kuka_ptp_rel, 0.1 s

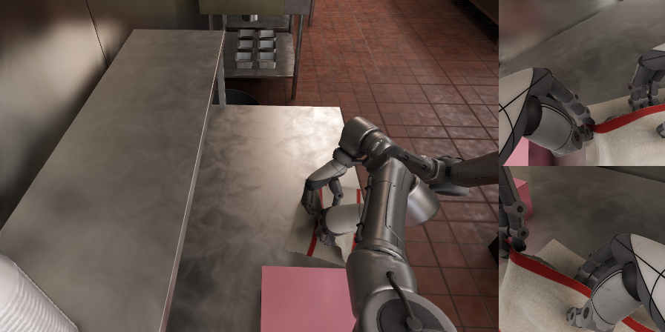R joints -6 36 12 136 57 -91 31, 436 -348 36, -15 42 -90, 99 5 -14, 30, tips 15 27 134, 25 74 135, 6 73 135, -11 72 132. L joints 93 3 -81 96 -131 86 -61, 437 -248 88, 1 -21 -98, -100 0 -1, 0, tips 18 -46 132, 26 -58 135, 3 -54 134, -11 -51 131. Torso joints 750. Camera 616 230 787, 3 -71 -71, -100 -4 0

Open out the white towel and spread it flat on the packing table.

R: PTP_REL {A1 -0.17, A2 -0.03, A3 0.05, A4 0.14, A5 0.00, A6 0.01, A7 -0.01}
R: GRIP(22.1)
R: SET_thumb({thumb_x 0.2, thumb_y 1.1, thumb_z 0.0})
R: SET_index({index_x 0.0, index_y -1.1, index_z 0.0})
R: SET_middle({middle_x 0.0, middle_y -1.5, middle_z 0.0})
R: SET_ring({ring_x 0.0, ring_y -1.7, ring_z 0.0})
